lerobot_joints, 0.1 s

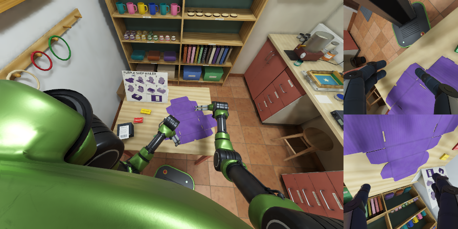R joints -12 24 64 -4 -52 -100, 695 -15 955, 22 64 -73, -64 66 39, 126, tips 0 -75 146, 12 74 147, -12 74 147. L joints -17 -14 115 -14 -100 -104, 336 108 946, -24 -38 -90, 40 80 -44, 61, tips 0 39 146, 12 -38 147, -12 -38 147. Torso joints 780. Base. Camera 96 26 1769, 46 19 -86, 38 -93 0
{"right_j1.pos": -11.9, "right_j2.pos": 24.2, "right_j3.pos": 64.0, "right_j4.pos": -4.0, "right_j5.pos": -52.3, "right_j6.pos": -100.5, "right_grip.pos": 100, "right_thumb_x.pos": 0.0, "right_thumb_y.pos": -74.9, "right_thumb_z.pos": 145.6, "right_index_x.pos": 11.5, "right_index_y.pos": 73.7, "right_index_z.pos": 146.7, "right_middle_x.pos": -11.5, "right_middle_y.pos": 73.7, "right_middle_z.pos": 146.7, "left_j1.pos": -17.0, "left_j2.pos": -13.7, "left_j3.pos": 114.9, "left_j4.pos": -14.1, "left_j5.pos": -100.4, "left_j6.pos": -103.6, "left_grip.pos": 48, "left_thumb_x.pos": 0.0, "left_thumb_y.pos": 39.4, "left_thumb_z.pos": 145.6, "left_index_x.pos": 11.5, "left_index_y.pos": -38.3, "left_index_z.pos": 146.5, "left_middle_x.pos": -11.5, "left_middle_y.pos": -38.3, "left_middle_z.pos": 146.5, "t1.pos": 780.1, "forward.pos": 0.0, "left.pos": 0.0, "turn_left.pos": 0.0}

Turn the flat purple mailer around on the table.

{"right_j1.pos": -12.0, "right_j2.pos": 24.3, "right_j3.pos": 63.3, "right_j4.pos": -4.1, "right_j5.pos": -51.7, "right_j6.pos": -100.3, "right_grip.pos": 100, "right_thumb_x.pos": 0.0, "right_thumb_y.pos": -74.8, "right_thumb_z.pos": 145.6, "right_index_x.pos": 11.5, "right_index_y.pos": 73.6, "right_index_z.pos": 146.8, "right_middle_x.pos": -11.5, "right_middle_y.pos": 73.6, "right_middle_z.pos": 146.8, "left_j1.pos": -17.0, "left_j2.pos": -13.7, "left_j3.pos": 114.3, "left_j4.pos": -14.1, "left_j5.pos": -99.8, "left_j6.pos": -103.4, "left_grip.pos": 48, "left_thumb_x.pos": 0.0, "left_thumb_y.pos": 39.0, "left_thumb_z.pos": 145.1, "left_index_x.pos": 11.5, "left_index_y.pos": -38.8, "left_index_z.pos": 146.5, "left_middle_x.pos": -11.5, "left_middle_y.pos": -38.8, "left_middle_z.pos": 146.5, "t1.pos": 755.2, "forward.pos": 0.1, "left.pos": 0.1, "turn_left.pos": 0.0}
